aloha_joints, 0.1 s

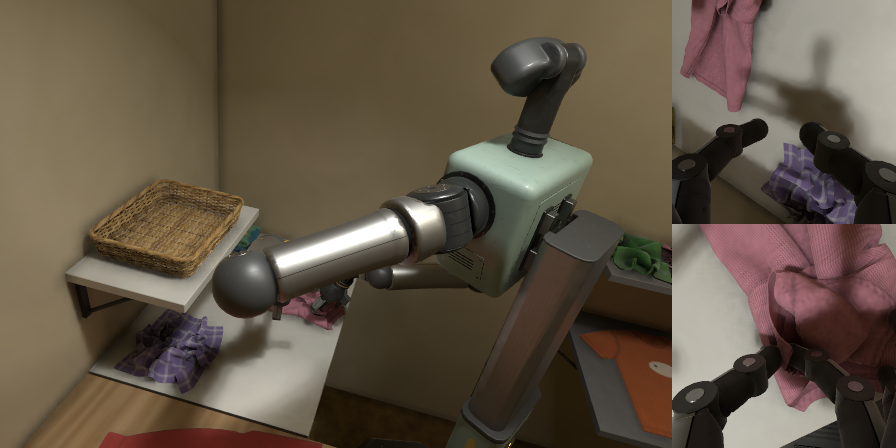R joints 2 -7 -48 84 33 -66 100, 451 94 855, 36 15 -92, 9 -99 -12, 0, tips 0 -10 144, 23 78 145, 0 5 148, -23 78 145. L joints 64 76 -98 124 -36 -22 77, 431 274 989, 33 -28 -90, -64 63 -44, 22, tips 0 21 145, 23 -103 129, 0 -19 147, -23 -103 129. Torso joints 927. Base. Camera -250 872 1833, 56 -64 -53, -69 -71 13
[1.113, 1.334, -1.713, 2.156, -0.628, -0.376, 1.350, 0.17, 0.000, 0.021, 0.145, 0.023, -0.103, 0.129, 0.000, -0.019, 0.147, -0.023, -0.103, 0.129, 0.030, -0.119, -0.830, 1.472, 0.577, -1.144, 1.744, 0.00, 0.000, -0.010, 0.144, 0.023, 0.078, 0.145, 0.000, 0.005, 0.148, -0.023, 0.078, 0.145, 0.927, 0.000, 0.000, 0.000]

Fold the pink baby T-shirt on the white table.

[1.113, 1.334, -1.713, 2.156, -0.628, -0.376, 1.350, 0.18, 0.000, 0.021, 0.145, 0.023, -0.102, 0.130, 0.000, -0.019, 0.147, -0.023, -0.103, 0.129, 0.029, -0.122, -0.828, 1.468, 0.576, -1.143, 1.745, 0.00, 0.000, 0.016, 0.128, 0.023, 0.078, 0.145, 0.000, -0.038, 0.114, -0.023, 0.079, 0.144, 0.926, 0.000, 0.000, 0.000]
